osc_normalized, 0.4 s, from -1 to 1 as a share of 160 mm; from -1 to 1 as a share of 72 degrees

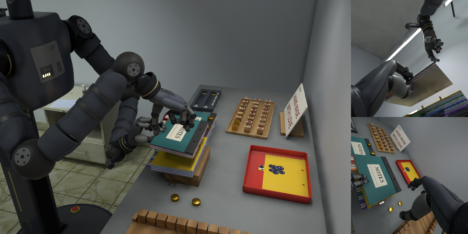R 583 -91 1011, 0 1 -100, 80 60 1, 72, tips 15 3 124, 24 90 125, 6 91 125, -10 40 66, -21 39 60. L 500 34 923, 99 10 9, 9 1 -100, 8, tips 14 -30 124, 24 -52 125, 6 -53 125, -10 -43 56, -22 -42 51. Base. Camera 854 -807 1433, -30 84 -45, 94 33 -2

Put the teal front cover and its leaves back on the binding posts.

[0.000, 0.000, 0.000, 0.000, 0.000, 0.000, -0.50, 0.000, 0.000, 0.000, 0.000, 0.000, 0.000, 0.000, 0.000, 0.000, 0.000, 0.000, 0.000, 0.000, 0.000, 0.000, 0.005, -0.002, -0.037, 0.001, 0.026, -0.001, 1.00, 0.000, 0.000, 0.000, 0.000, 0.000, 0.000, 0.000, 0.000, 0.000, 0.000, 0.000, 0.000, 0.000, 0.000, 0.000, 0.000, 0.000, 0.000]
